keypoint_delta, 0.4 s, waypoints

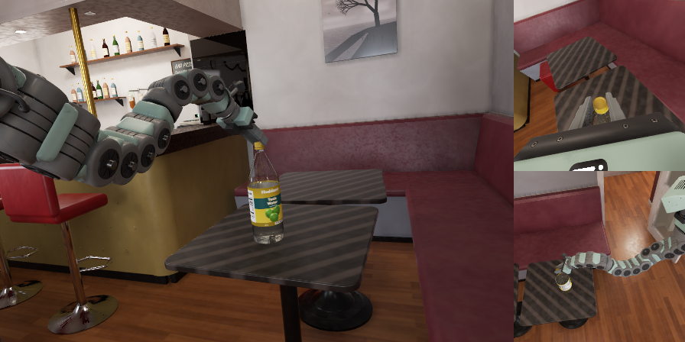R -5 112 1077, 49 64 59, 77 0 -64, 30. Base. Camera 1173, -2 19 98, 99 10 0

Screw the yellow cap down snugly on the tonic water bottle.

R483514516560505443506504475 B500500500
